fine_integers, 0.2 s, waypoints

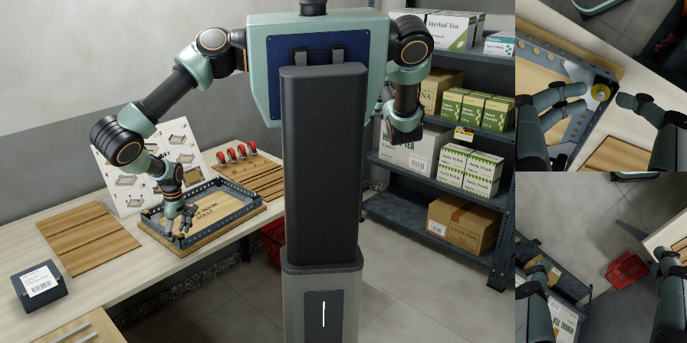R 514 -300 221, 0 0 -100, 0 100 0, 126, tips 0 -75 146, 12 74 147, -12 74 147. L 159 426 64, 0 0 -100, -91 42 0, 32, tips 0 25 130, 12 -24 131, -12 -24 131. Base. Camera -1023 136 895, 89 2 -46, -1 -100 -6
51380,-29982,22144,1,-31396,5,12610,0,-7492,14557,1152,7368,14672,-1151,7368,14672,15885,42628,6352,16978,-26431,56,3204,0,2540,12981,1151,-2357,13094,-1152,-2391,13077,0,0,0

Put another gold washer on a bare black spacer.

51368,-29973,22154,1,-31388,-3,12610,0,-7487,14560,1152,7360,14675,-1151,7360,14675,16378,42648,8325,17028,-26395,55,3200,0,2487,12982,1151,-2370,13086,-1152,-2404,13068,-5,4,1
